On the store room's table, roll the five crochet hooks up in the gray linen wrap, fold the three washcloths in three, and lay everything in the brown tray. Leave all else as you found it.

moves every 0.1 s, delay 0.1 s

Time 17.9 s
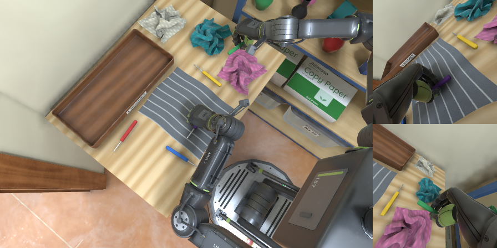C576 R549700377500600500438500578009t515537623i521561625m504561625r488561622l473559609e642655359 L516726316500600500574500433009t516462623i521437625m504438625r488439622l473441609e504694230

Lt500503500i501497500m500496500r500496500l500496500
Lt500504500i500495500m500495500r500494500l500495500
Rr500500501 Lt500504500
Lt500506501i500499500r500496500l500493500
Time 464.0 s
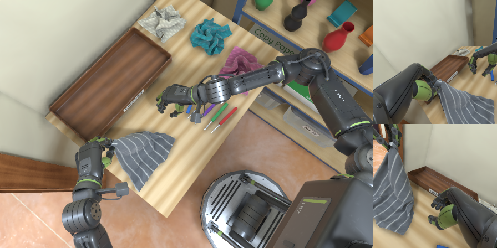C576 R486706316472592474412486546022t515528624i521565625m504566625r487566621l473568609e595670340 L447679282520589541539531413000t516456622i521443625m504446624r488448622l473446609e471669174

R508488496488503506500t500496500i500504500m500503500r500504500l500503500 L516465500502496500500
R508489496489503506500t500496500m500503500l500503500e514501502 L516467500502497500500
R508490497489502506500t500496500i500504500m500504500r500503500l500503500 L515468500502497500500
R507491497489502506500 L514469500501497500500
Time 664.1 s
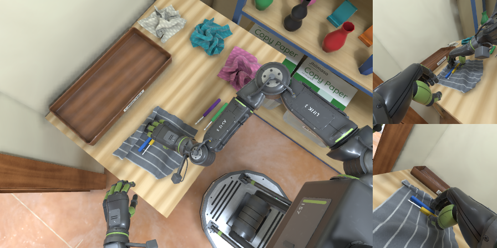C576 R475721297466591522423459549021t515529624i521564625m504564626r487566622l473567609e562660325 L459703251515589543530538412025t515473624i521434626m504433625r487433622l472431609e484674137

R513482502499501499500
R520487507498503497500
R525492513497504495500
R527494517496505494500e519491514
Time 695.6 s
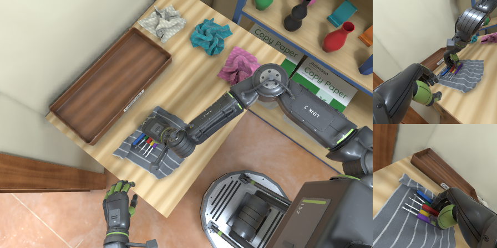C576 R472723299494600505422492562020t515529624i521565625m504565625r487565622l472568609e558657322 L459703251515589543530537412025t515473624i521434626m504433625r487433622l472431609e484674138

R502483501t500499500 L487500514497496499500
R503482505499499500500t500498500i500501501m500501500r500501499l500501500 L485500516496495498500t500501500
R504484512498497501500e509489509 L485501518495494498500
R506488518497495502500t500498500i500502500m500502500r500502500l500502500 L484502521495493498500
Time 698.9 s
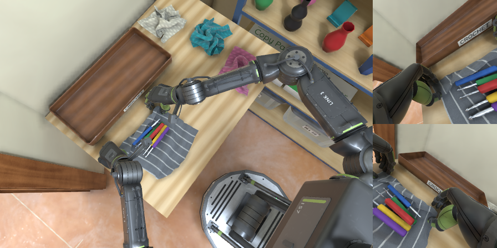C576 R474725325484598485411493545031t514524624i522570625m504570626r487571622l473573609e577660336 L441726285498600506581505441022t515472624i521435625m504435625r487434622l472432609e476681191

hold
R500500500 Lt500500501
hold
hold
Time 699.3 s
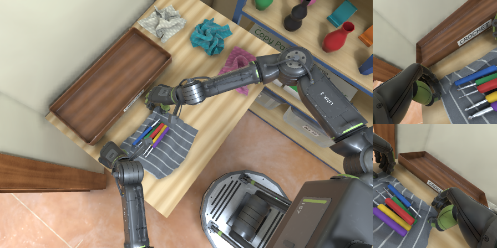C576 R474725325484598485411493545031t514524624i522570625m504570626r487571622l473573609e577660335 L442726285498600506581505441022t514471624i521435625m504435625r487434622l472432609e476681191

Rt501501500m500499500r500498500l500498500 Li500501500r500504500l500504500
Rt501506499i499497499m500498499 Lt501494499i500504499m500501500r500506500l500507500
Rt500501500i499500500m500499500 Lt502489497i500506498m501503499
Rt500505499i500497500m500498499 Lt502487496i500507498m501504499
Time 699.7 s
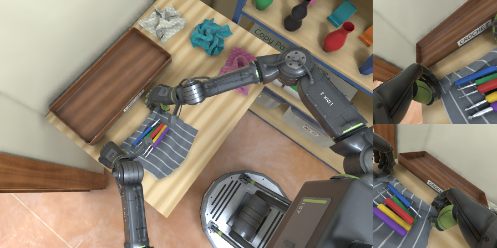C576 R474725325484598485411493545027t515527624i521569625m504569625r487569622l473571609e577660335 L442726285498600506581505441018t515469624i521437625m504435625r487439622l472437609e476681191

Rt500501500i500497500m500497500r500497500l500497500 Lt501490497r500502500l500502500
Rt500503500i500499500m500499500
Ri500496500m500496500r500495500l500496500 Lt500497499i499502500m500501500
Ri500499500m500499500r500497500l500497500 Lt500497499m500502500r500501500l500501500
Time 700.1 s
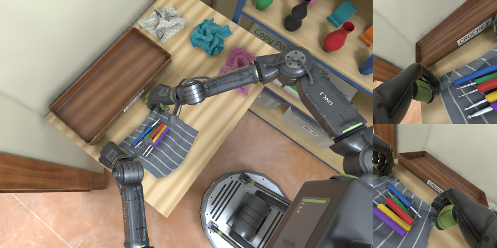C576 R474725325484598485411493545023t515529624i521567625m504567625r487567622l473569609e577660335 L441727285498600506581505441002t516458621i521443623m505439624r487441622l472439609e476682191

Rt500506498i500496499m500498499r500496500l500496500 Li500502500r500501500l500501500
Rt500499500i500501500m500500501r500496500l500495500 Li500502500r500502500l500502500
Rt500503499i500498500m500499500 Lt500498500m500502500
R501499499500500501500t500500502i500498501m500496501r500497500l500497500 Li500502499r500502500
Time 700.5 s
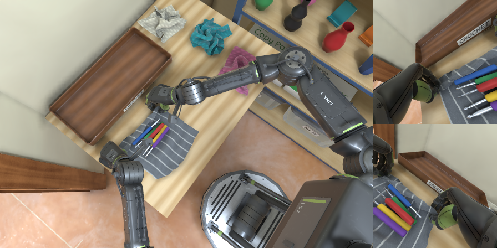C576 R474725325484598485411493545018t515532623i521565625m504565625r487562622l473564609e577660335 L442727285498600506581505441000t516456620i521444624m505441624r487443622l472441609e476682191

Rt500502501i500497501m500494500r500496500l500496500 Lt500497500i500503499l500501500
Rt500502501i500496500 L501499499500500501500m500502500r500502500l500502500
Rt500505500i500494500m500494500r500494500l500494500
Rt500505500i500494500m500494500r500494500l500494500 Lt500497499i500503499r500502500
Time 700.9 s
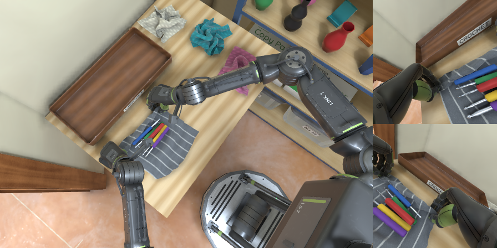C576 R474725325484597485411492545012t515533625i521561626m504559626r487558622l473559609e577660336 L442727285497600506581506441000t516455621i521445624m505443624r487445622l472443609e476682190

Rt500505500i500495500m500494500r500494500l500494500 L500499499501500500500t500497499i500504500m500502500l500501500
R501499499501500501500t500505500i500494500m500494500r500494500l500494500
Rt500505500i500494500m500494500r500494500l500495500 Lt501496499i500504499l500501500
R501499499500500500500t500505500i500494499m500494499 Lt501495498i500505498m500502499r500501500l500502500
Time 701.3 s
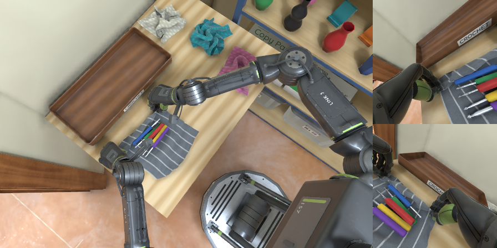C576 R474725324483597486411491544000t515539625i521554626m504552626r487550622l472552610e577660336 L441727285497600507581506441000t516455621i521445625m505444624r487446622l472444609e476682190

Rt500507499i500493498m500495499 Lr500502500
Rt500508499
R501498500t500508497
Rt501514495i499491497m501495498
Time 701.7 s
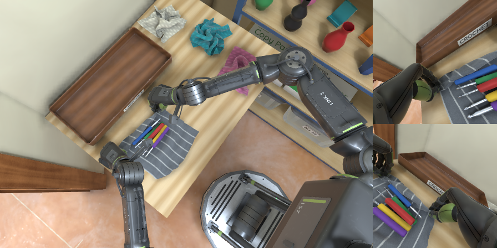C576 R474725324483597485411491544000t515539626i522553626m504549626r487547622l473549610e577660336 L441727285497600507581506441000t516455621i521446624m505445624r487448622l472446609e476682190

Rt501519493i498488496m501494497
hold
R501499499
Ri499489496
Rt502519493 L501499500
R501497499 L501497500
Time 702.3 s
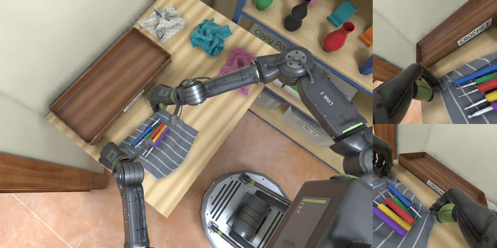C576 R474725325483597485411491544000t515539626i521551626m504548626r487547622l473549610e577660336 L441727285497600507581506441000t516455621i521446624m505445624r487448622l472446609e476682190

R501496499 L501494499500501500500
R501494499 L501492499500502499500
R502492499 L501490499501502498500
R502491499500500499500 L500488499501501498500
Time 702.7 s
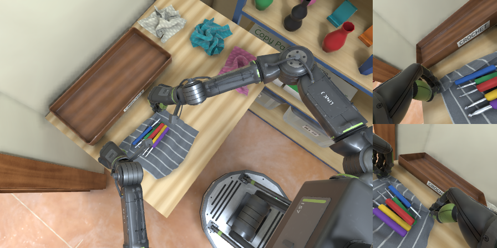C576 R474723324483597485411491544000t515539626i521551626m504548626r487547622l473549610e578659336 L442725285499600507579505440000t516455621i522446624m505446623r487448622l472446609e476681190

R502491499 L501487498501502498500
R502492498499500499500 L501488498501503497500
R503492498499500498500 L502489497501503497500t499505503i499502501m499501502r500505500l501505500
R504491497499500498500 L503489497501502497500r500501500l501501500
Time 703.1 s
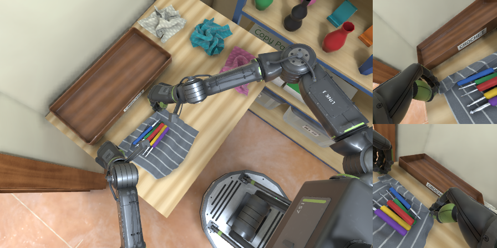C576 R475720324485598484411494545000t515539626i521551626m504548626r487547622l473549610e578658336 L442720284503600509577503437000t515456622i521445625m504446624r487449622l472447609e475679188

R504492496499500498500 L504489496501503497500t500503503i500503501m500502502
R504493496498500497500 L504489496501503497500t500499501i500504500m500504500
R504494497 L504491496501502498500t501496499i500503499m500502499
R503496498499500498500 L503494497501501499500t501490496i499507497m500504498
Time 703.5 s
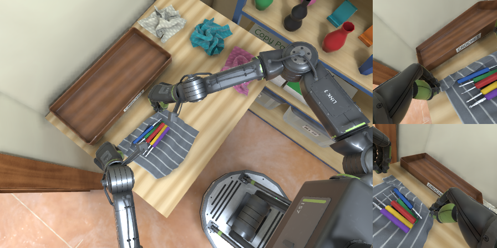C576 R476717323489598482411498545000t515539626i521551626m504548626r487547622l473549610e578656337 L443716283507599510575501434000t515459624i521448626m504449625r487449622l473447609e474678186

R502498499500500499500 Lt502485494i499510496m500504498
Lt501495499i500505499m500502500
Lt501497500i500504499m500501500
hold
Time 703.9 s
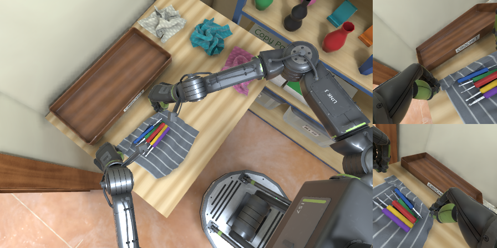C576 R477717322490598482411499545000t515539626i521551626m504548626r487547622l473549610e578655337 L444716282508599510575501434000t514458624i521448626m504450625r487449622l473447609e474678186

Lt501497499i499503499
Lt501497499i500500499
hold
Lt501496499
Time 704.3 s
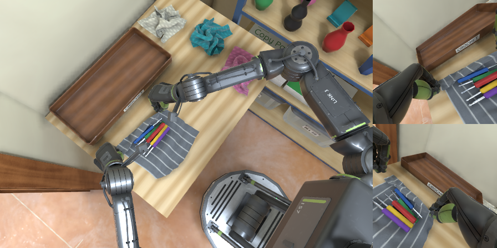C576 R477717322490598482411499545000t515539626i521551626m504548626r487547622l473549610e578655337 L444716282508599510575501434000t514459625i521450625m504450625r487449622l473447609e474678186

Lt501496499
Lt501497499
Li500499500
hold
